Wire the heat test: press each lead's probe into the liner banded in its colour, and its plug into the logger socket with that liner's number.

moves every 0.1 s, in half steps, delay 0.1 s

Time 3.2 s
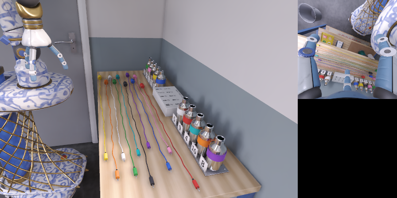C528 R401564419500600500489500599142t500418647i571541647m429541647e337480465

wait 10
B502496503
B508486509
B516473518
B523461525
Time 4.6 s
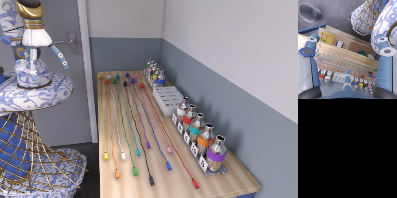C528 R403564418501600500488500599142t500418647i571541647m429541647e339480463

B527454530
B528453531
B527456530
B522463525
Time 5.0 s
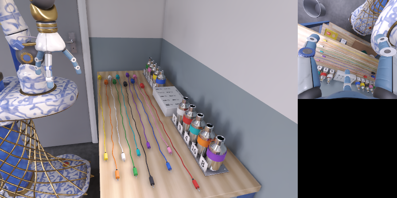C528 R421564405500600500480500598142t500418647i571541647m429541647e353480445

B515474518
B508487509
hold
hold
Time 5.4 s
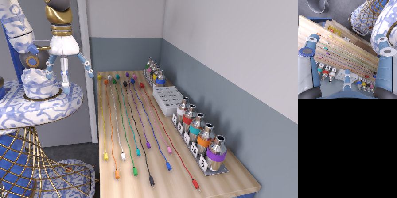C528 R433564399500600500474500597142t500418647i571541647m429541647e364480435

hold
hold
hold
hold
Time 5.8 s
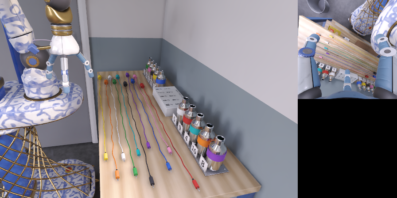C528 R433564399500600500474500597142t500418647i571541647m429541647e363480435

R500498500
R500486500e500486500
R500472500e500470500
R500466500e502462500
R500470500e502468500
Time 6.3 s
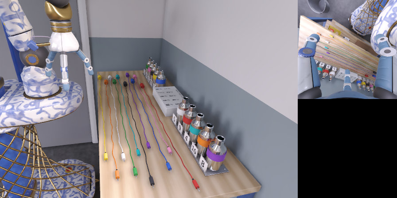C528 R433560399500600500474500597142t500418647i571541647m429541647e363477435

R500482500e500482500
hold
hold
hold
hold
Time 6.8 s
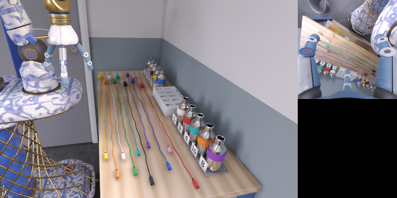C528 R433556399500600500474500597142t500418647i571541647m429541647e363472435

E503498
E516490
E531482
E535479
hold
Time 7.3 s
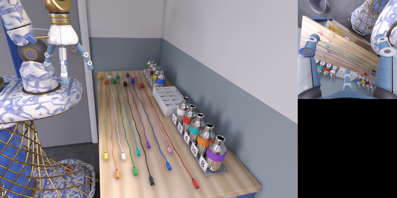C528 R433556399500600500474500597142t500418647i571541647m429541647e363472435

hold
hold
hold
hold
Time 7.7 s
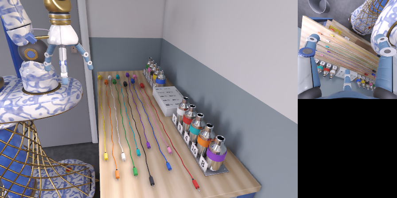C528 R433556399500600500474500597142t500418647i571541647m429541647e363472435

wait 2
R518506494492502500500t500504500i496498500m504498500
R538514490483504502500t500510500i492495500m508495500
R551518489479504503500t500512500i490494500m510494500
R556518486475504500500t500510500i491495500m509495500
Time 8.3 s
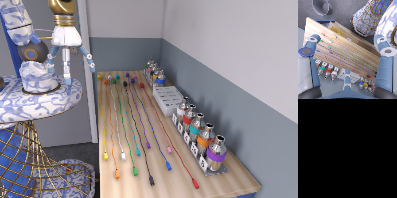C528 R437558398499600494476506597139t500422647i567539647m433539647e368471437

R560522483473504499500t500507500i491495500m509495500
R567524483473504501500t500506500i491495500m509495500
R573526482471504500500t500505500i491495500m509495500
R576528481471502499500t500506500i491495500m509495500
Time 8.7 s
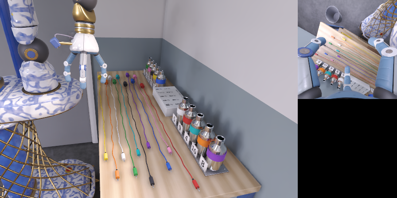C528 R450562394498597475479524595113t500434647i555532647m445532647e385470442

R579528478472500497500t500507500i491495500m509495500
R581530476474498497500t500508500i490495500m509494500
R583532475474496497500t500508499i490494499m510494499
R585532475476496498500t500508500i490494496m510494496
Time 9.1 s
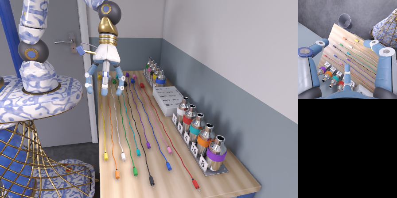C528 R468569388498590456479543588092t500442647i545526647m455526647e406474450

R588532474480494497500t500508500i490494491m510494491
R588532474483494495500t500508500i490494488m511494488
R586530473485494494500t500510496i490494490m510494490
R584530473487492494500t500512491i490494493m510495493
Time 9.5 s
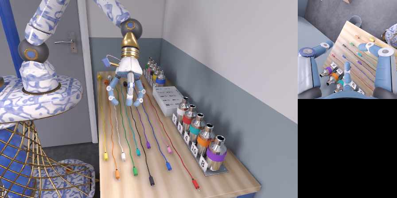C528 R487576382500582443477556580065t500452647i532518639m468518639e426484455

R584530473489492493500t500512488i491495497m509495497
R581530474494492492500t500512490i494497499m506497499
R580528474496494493500t500510494i496497500m504497500
R576526473498494491500t500507497
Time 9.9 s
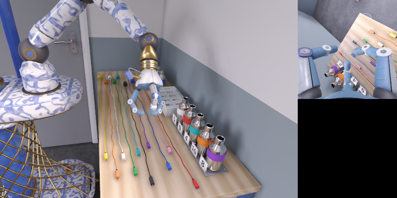C528 R505582377506577437475562574039t500467635i521512633m479512633e440496454

R573524476500494492500t500506499e541548478
R568522477502496492500t500505500i499500500m501500500
R561522479502498492500t500497501i499500499m501500499
R557520480503498490500t500503500i499500500m501500500
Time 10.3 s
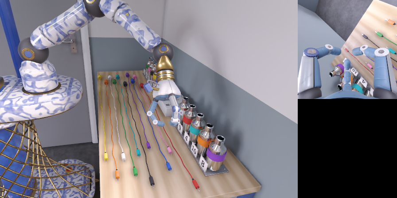C528 R522588371511577437476564573030t500475633i520511633m480511633e450507448

R550516482505498491500
R541512486504498493500
R523506492
R507500496
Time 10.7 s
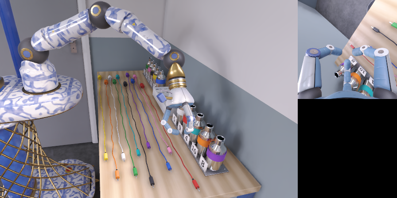C528 R533592368516578439479563575028t500478633i519511633m481511633e455516441

hold
hold
R508518500500498500500
R518540501500494500500
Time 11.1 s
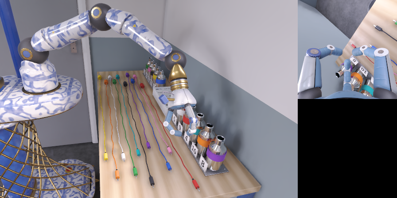C528 R534592367517578439479563575027t500478633i519511633m481511633e455517441

R529566500500492500500
R534582497500490500500
R531588494501488498500
R524588494501488498500
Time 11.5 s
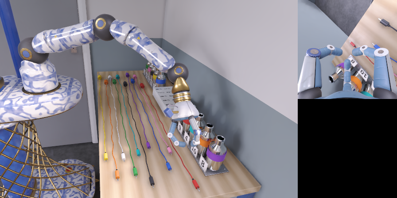C528 R540606367519578440475563574027t500478633i519511633m481511633e460527438

R515582492501488498500
R509576490501490498500
R505558491500492500500
R503538495500494500500
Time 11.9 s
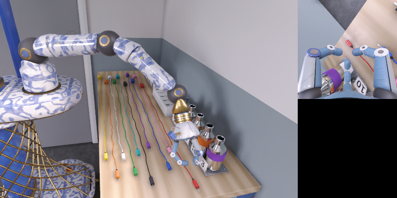C528 R544624365525578442469563571027t500478633i519511633m481511633e462541434

R501518496
hold
hold
hold
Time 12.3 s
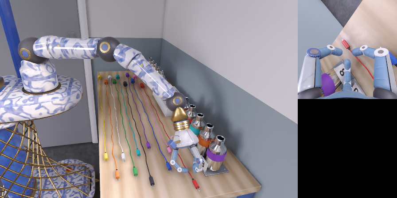C528 R544629364526578443467563571027t500478633i519511633m481511633e463544432

R501504496500494500500
R505508491500488500500
R506508487500486500500
R505510489501488498500
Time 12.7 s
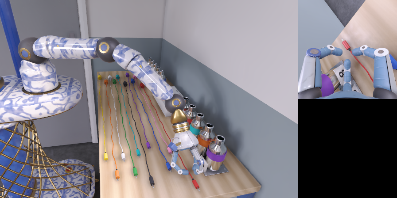C528 R545630363529578444463563569027t500478633i519511633m481511633e462544431

R505516489501492498500
R506520487
R507520489
R506516491t500502500i497499500m503498500
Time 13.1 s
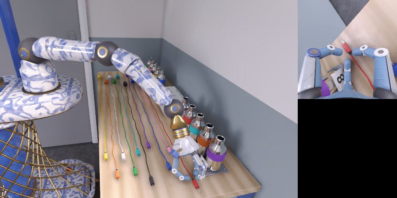C528 R546634360532578446460563567027t500478633i519511633m481511633e462547427

R503510495t500504500i496497500m504497500
R501506498t500504500i496498500m504498500
R501508498t500504500i495498500m505498500
Rt500504500i495499500m505498500
